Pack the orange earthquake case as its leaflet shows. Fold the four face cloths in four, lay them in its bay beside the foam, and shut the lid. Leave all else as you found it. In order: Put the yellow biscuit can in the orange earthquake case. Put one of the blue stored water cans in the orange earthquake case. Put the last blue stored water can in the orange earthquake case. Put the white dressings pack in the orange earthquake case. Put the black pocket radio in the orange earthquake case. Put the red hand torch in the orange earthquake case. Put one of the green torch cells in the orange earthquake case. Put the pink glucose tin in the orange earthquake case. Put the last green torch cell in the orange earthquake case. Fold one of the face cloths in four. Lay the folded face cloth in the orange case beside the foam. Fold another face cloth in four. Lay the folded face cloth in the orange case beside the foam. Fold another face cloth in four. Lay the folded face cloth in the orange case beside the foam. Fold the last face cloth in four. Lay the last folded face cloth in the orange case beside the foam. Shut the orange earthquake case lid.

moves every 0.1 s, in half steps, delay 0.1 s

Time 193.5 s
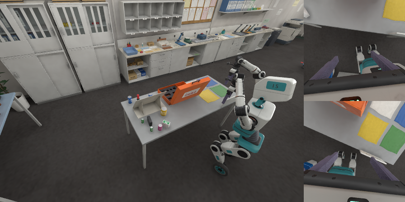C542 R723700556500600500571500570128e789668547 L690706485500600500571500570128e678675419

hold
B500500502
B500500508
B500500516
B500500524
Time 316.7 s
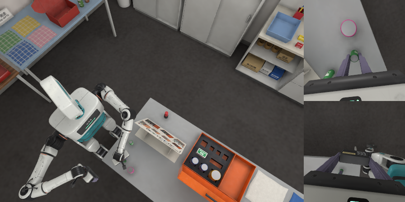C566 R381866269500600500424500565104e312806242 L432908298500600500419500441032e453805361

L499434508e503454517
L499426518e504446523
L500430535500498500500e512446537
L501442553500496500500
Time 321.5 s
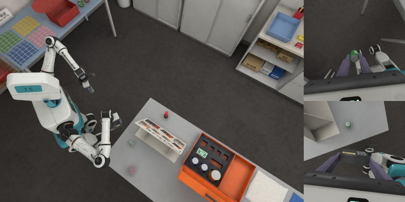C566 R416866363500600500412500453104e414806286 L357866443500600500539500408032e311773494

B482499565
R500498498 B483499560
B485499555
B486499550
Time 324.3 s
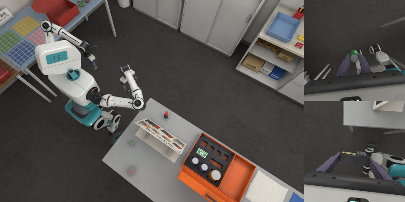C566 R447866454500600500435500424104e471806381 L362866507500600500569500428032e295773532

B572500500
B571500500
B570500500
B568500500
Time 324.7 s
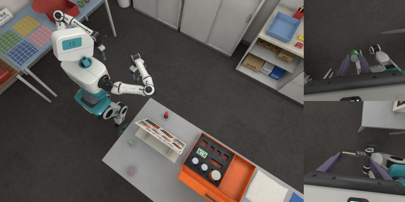C566 R465866479500600500435500424104e490806406 L380866533500600500569500428032e313773558

B565500500
B562500500
B559500500
B555500500
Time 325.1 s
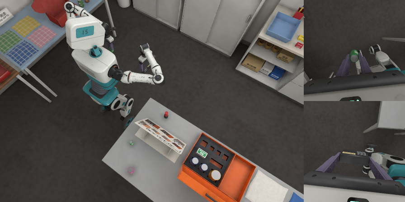C566 R482866502500600500435500424104e507806430 L397866556500600500569500428032e330773582

B550500500
B545500500
B539500500
B534500500
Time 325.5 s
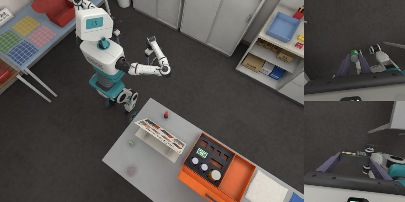C566 R494866520500600500435500424104e520806448 L410866573500600500569500428032e343773600

B528500500
B521500500
B514500500
B508500500
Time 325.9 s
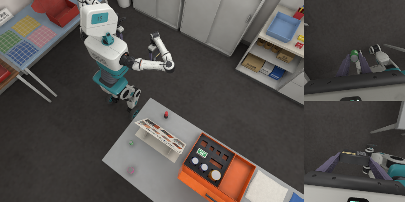C566 R501866529500600500435500424104e527806458 L416866582500600500569500428032e351773610

B504500498
B504500494
B508500488
B514500481
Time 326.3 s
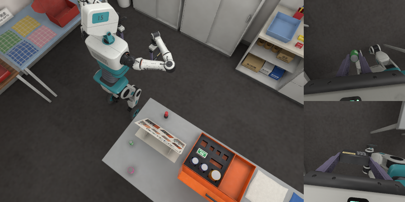C566 R502866529500600500434500425104e528806459 L418866584500600500568500427032e353773613

B520499474
L502500500 B525499468
B530499462
R500500498 L502500500 B534499456
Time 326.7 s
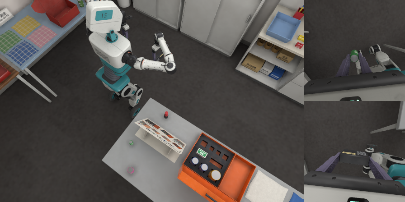C566 R510866527500600500428500431104e530806456 L431866589500600500562500422032e366773622

B538498450
B542498444
B545498439
B548497435
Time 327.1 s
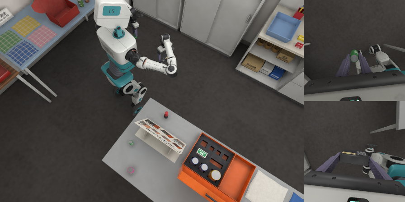C566 R524866522500600500418500443104e532807449 L456866596500600500549500413032e396773638

R500498500500502500500 B552496432
B555496428
B557496424
B558496421
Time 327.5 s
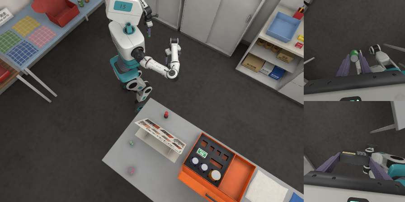C566 R541866512500600500407500463104e533807439 L490866598500600500529500404032e439773652

R500500498 L500498498 B560496420
R500500498 B562496418
B562495417
B562495417
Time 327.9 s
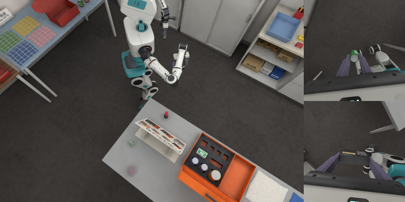C566 R557866496500600500401500487104e531807427 L529866592500600500504500400032e492773656

B562495417
B562495417
B561495418
B560496420
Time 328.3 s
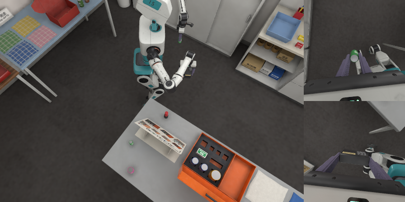C566 R569866475500600500401500513104e526807415 L567866575500600500479500402032e547773647

B558496423
B556496426
B553497429
B550497433
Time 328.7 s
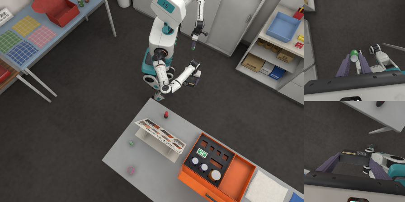C566 R575866455500600500406500535104e520807406 L596866552500600500457500410032e595773626

B547497437
B544498442
B540498447
B536498452
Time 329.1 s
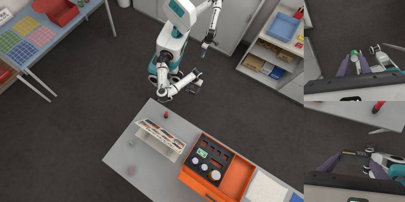C566 R577866437500600500415500552104e513807400 L615866529500600500441500420032e629773601

B531499458
R500498500 B527500464
B522500471
L500500502 B517499477
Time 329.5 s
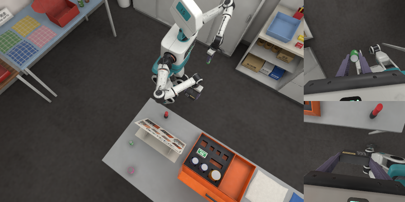C566 R576866426500600500422500562104e507807397 L626866513500600500431500427032e649773581

B512499484
R500498502500498500500 L500498502 B507500490
B504501496
B506500500
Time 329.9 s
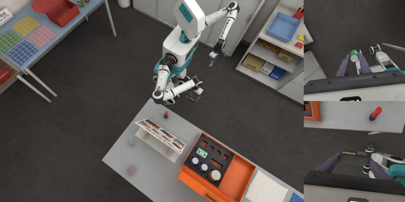C566 R575866422500600500424500565104e505807395 L629866507500600500428500431032e657773572

B512500501
L500500498 B520500500
B529500500
B536500500
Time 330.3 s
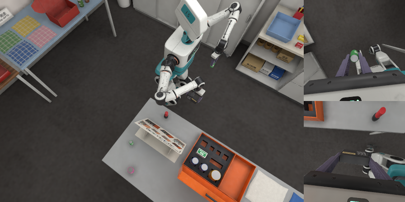C566 R580866419500600500424500565104e509807392 L634866503500600500428500430032e661773569

B542500500
B548500500
B554500500
B559500500
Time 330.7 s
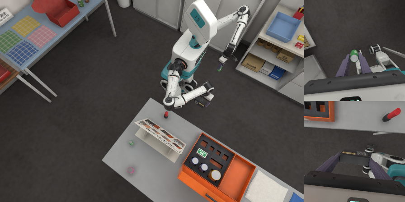C566 R596866407500600500424500565104e524807382 L649866492500600500428500430032e675773559

B563500500
B566500500
B568500500
B569500500
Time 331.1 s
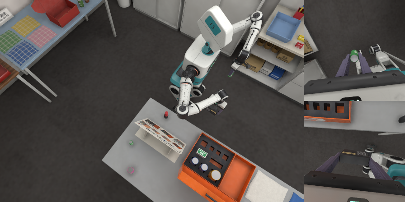C566 R619866391500600500424500565104e546807366 L673866475500600500428500430032e698773543

B570500500
B570500500
B569500501
B567500501
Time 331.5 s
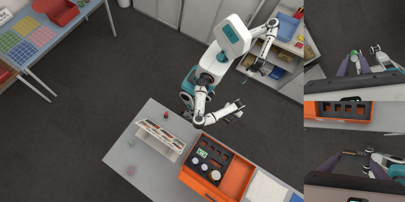C566 R644866373500600500424500565104e572806348 L698866457500600500428500430032e723773525

B564500500
B561500500
B556500500
B551500500
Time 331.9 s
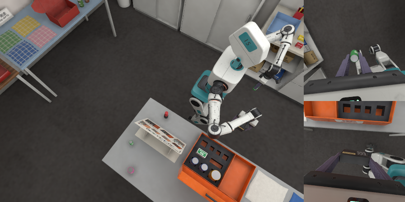C566 R667866357500600500424500565104e595806331 L720866441500600500428500430032e746773508

B545500500
B538500500
B531500500
B524500500
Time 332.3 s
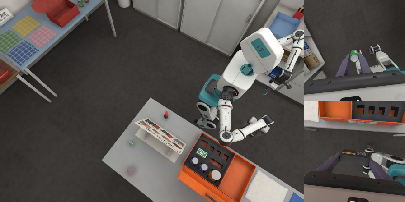C566 R683866346500600500424500565104e611806319 L736866430500600500428500430032e762773497

B516500500
B508500500
B503500499
B502500494
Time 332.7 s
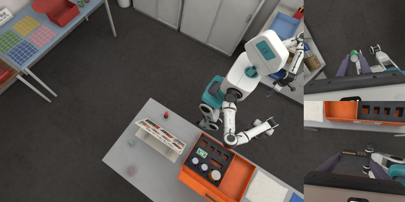C566 R688866342500600500424500565104e618806315 L741866427500600500428500430032e769773492

B504500487
B506500480
B508500474
B511500467
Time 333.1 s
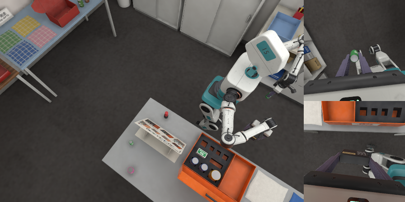C566 R684866340500600500427500568104e614807316 L741866422500600500425500434032e771773487

B513500461
R498500498 B514499455
B515499450
B517499445
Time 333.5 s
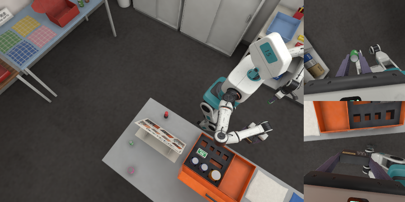C566 R675866334500600500436500577104e603807319 L742866408500600500417500444032e779773471

B519499440
L500500498 B520499435
B521499431
R498500500500502500500 L498498500 B522498427
